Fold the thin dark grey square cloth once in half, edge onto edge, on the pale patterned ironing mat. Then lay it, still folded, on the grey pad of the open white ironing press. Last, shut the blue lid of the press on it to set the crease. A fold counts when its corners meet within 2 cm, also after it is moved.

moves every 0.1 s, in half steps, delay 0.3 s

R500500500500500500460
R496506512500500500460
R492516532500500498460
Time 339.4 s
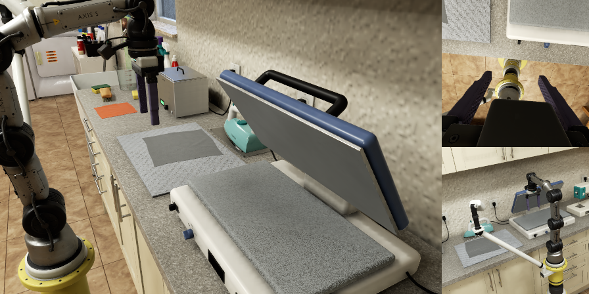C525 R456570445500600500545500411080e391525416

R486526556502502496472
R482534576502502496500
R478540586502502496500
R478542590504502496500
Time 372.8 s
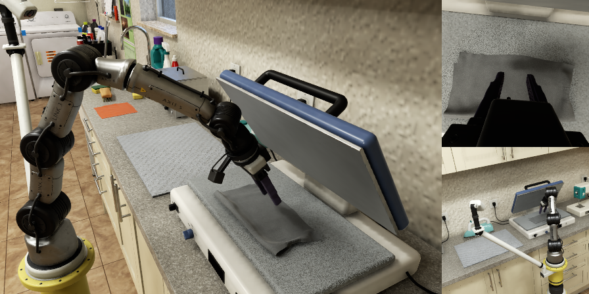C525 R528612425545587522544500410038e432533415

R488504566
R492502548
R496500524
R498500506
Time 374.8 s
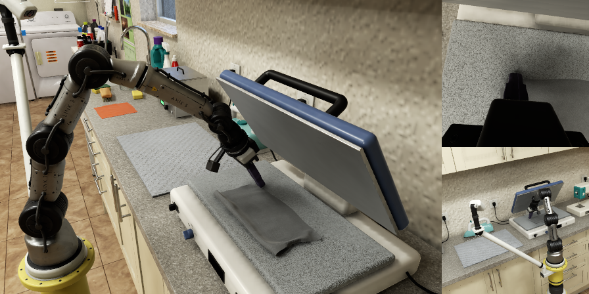C525 R526622452545586524547500412000e434535425

hold
hold
hold
R496482496
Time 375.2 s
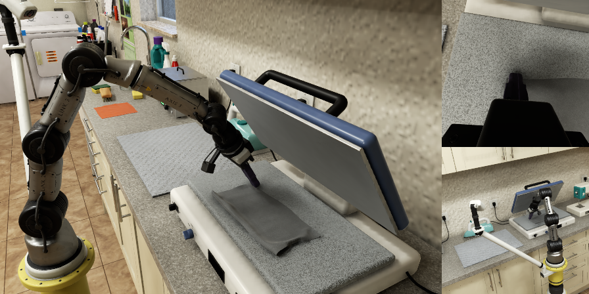C525 R522622452544586526550500414000e431534425

R496458488498498502500
R512454460502492498500
R526468430504486494500
R534482412504482494500
R538490404506480494500
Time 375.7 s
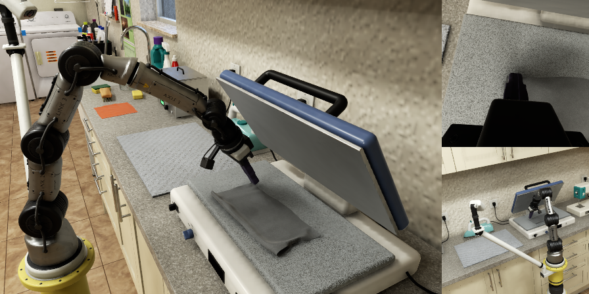C525 R522617451543587525551500414000e429533424

R540494402506480494500
R540494402504480492500
R540496402504480492500
R542498402506480492500
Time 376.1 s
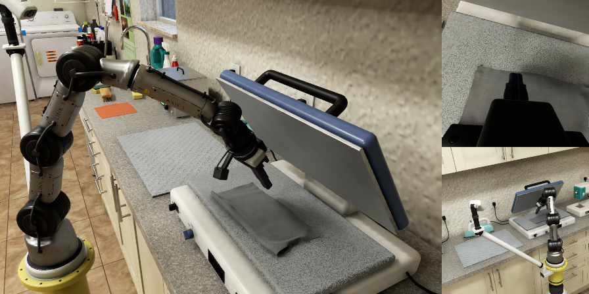C525 R529612433543584534561501421000e434535416

R546504404504480494500
R548510406504484496500
R550516410504486496500
R552518418502486496500
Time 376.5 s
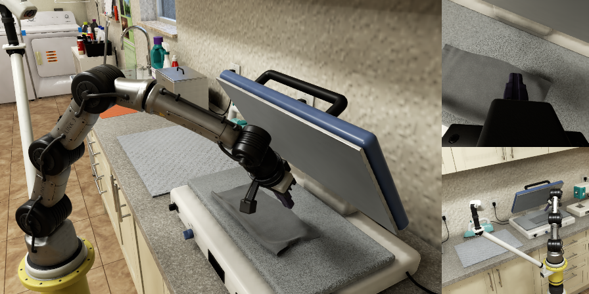C525 R538611411541579545573501432000e445542403

R542518434502488498500
R530514452502492498500
R516506474500496498500
hold
